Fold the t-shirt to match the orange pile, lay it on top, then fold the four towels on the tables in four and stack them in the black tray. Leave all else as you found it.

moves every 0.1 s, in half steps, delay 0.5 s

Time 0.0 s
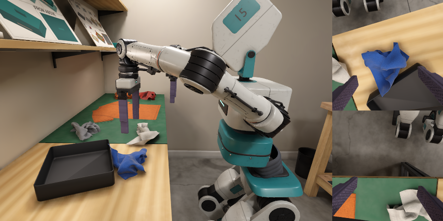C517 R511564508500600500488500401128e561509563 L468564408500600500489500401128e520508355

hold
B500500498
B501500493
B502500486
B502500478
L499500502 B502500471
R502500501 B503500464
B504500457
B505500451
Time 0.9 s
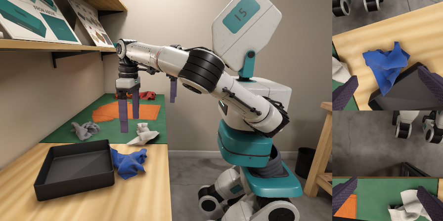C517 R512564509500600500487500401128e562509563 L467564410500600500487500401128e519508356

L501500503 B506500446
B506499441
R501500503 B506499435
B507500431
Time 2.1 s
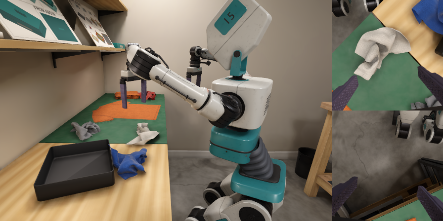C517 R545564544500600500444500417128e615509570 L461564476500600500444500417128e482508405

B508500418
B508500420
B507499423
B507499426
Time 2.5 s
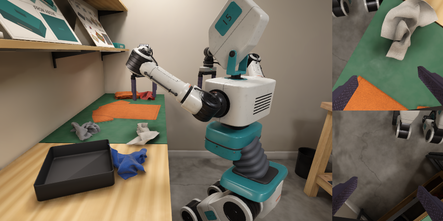C517 R569564555500600500425500434128e642509563 L470564510500600500425500434128e473508436

B507500429
B507500433
R498500499 B506499438
B505499443
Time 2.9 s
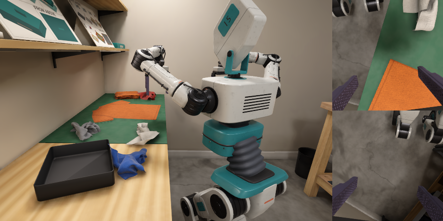C517 R597564561500600500410500457128e668509550 L490564545500600500410500457128e472508469

B505500449
L498500499 B505500455
B504500461
B503500468
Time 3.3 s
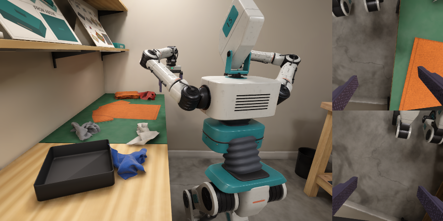C517 R619564559500600500403500477128e686509533 L511564566500600500403500477128e478508497

B502500475
R497500501 L498500499 B502500482
L498500499 B501500489
B501500496
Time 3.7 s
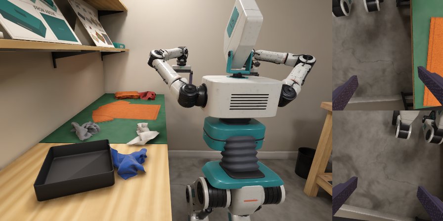C517 R635564555500600500400500492128e697509519 L529564579500600500400500492128e486508516

B506500499
L498500499 B515500500
B525500500
B535500500
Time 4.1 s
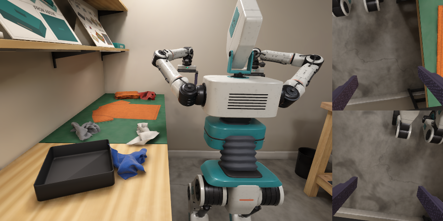C517 R641564553500600500400500499128e702509511 L537564583500600500400500499128e491508525

R499500502 B543500500
B551500500
B557500500
B562500500
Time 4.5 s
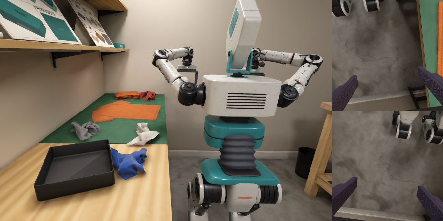C517 R642564555500600500400500499128e702509513 L538564586500600500400500499128e491508528

B565500500
B567500500
B568500500
B567500500
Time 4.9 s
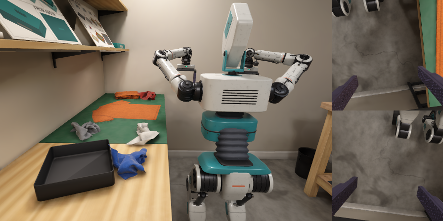C517 R641564573500600500400500499128e702509531 L537564604500600500400500499128e491508546

B564500500
B561500500
B556500500
B549500500
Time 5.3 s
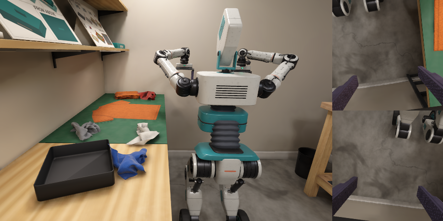C517 R641564606500600500400500499128e702509559 L537564636500600500400500499128e490508575

B541500500
B533500500
B524500500
B514500500
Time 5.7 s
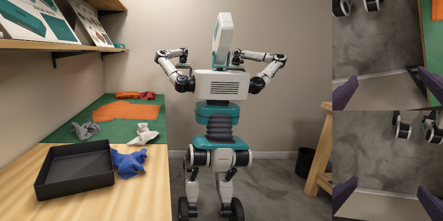C517 R641564634500600500400500499128e701509588 L537564664500600500400500499128e490508603

B505500501
B500500505
L500498500 B501500511
B503500518
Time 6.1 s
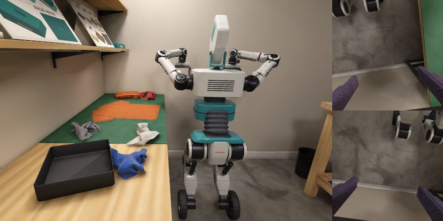C517 R641564651500600500400500499128e701509607 L537564681500600500400500499128e490508622

B505500525
L498500499 B506500533
B507500539
R499500502 B508500545
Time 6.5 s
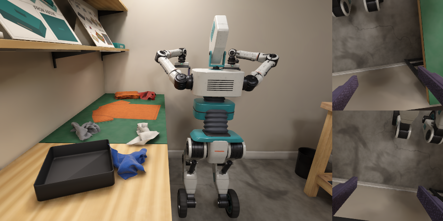C517 R640564653500600500400500498128e701509611 L536564683500600500400500498128e490508625

B508501551
L498500499 B509501557
R498500499 B510501562
B511500566
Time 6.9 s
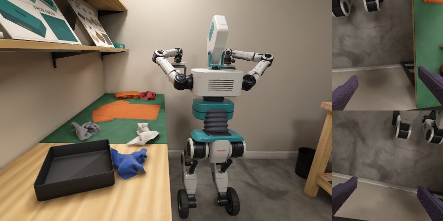C517 R631564660500600500401500490128e697509621 L525564680500600500401500490128e485508619

B512500570
R498500499 B512501574
B513501577
B513501579
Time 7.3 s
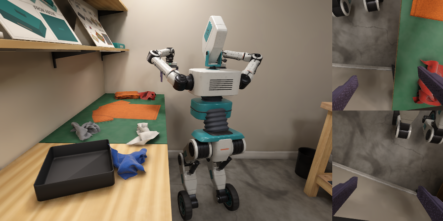C517 R614564669500600500403500474128e685509641 L505564672500600500403500474128e476508606

L500500500 B513501581
B514501583
B514501584
B514501584
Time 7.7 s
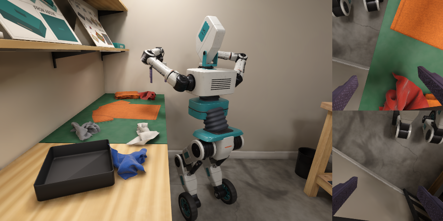C517 R588564678500600500411500454128e664509665 L481564657500600500411500454128e467508587

B513501583
B513501582
B513501580
B513501577
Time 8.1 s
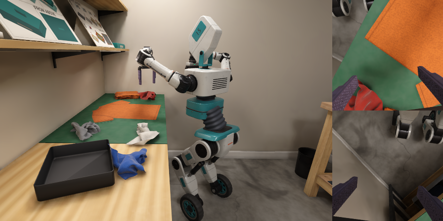C517 R557564680500600500426500433128e635509686 L459564633500600500426500433128e463508562

B513501575
B512501572
B511501567
B510501562
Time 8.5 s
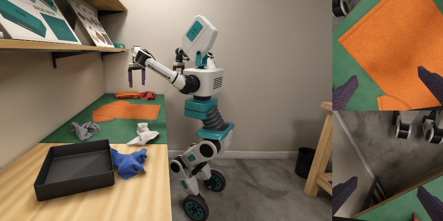C517 R526564674500600500445500417128e599509700 L443564605500600500445500417128e465508537

B509500558
B509500553
B508500547
B507500540
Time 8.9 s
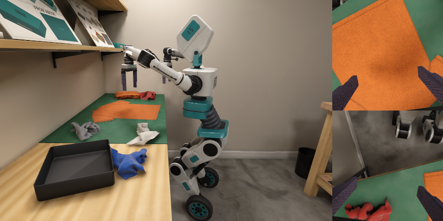C517 R500564663500600500465500406128e565509704 L435564576500600500465500406128e472508515

R502500501 B505500534
R501500503 L501500503 B504501528
B504501521
B503500513
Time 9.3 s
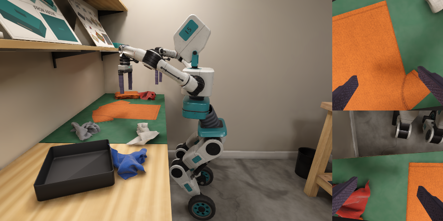C517 R483564651500600500482500402128e539509702 L434564554500600500482500402128e481508499

R501500503 L499500502 B501499506
hold
hold
hold
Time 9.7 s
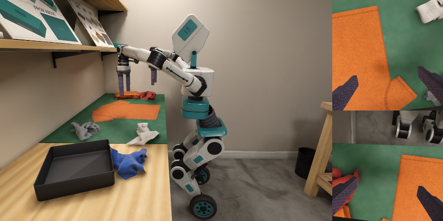C517 R475564642500600500491500400128e524509699 L435564542500600500491500400128e487508490

R500510479500498500495 L498508499500500500494
R503522458499498502488 L497516498499500502486
R504528443501496503500 L494522494501500503500
R504530436501496503480 L491524495501500503477
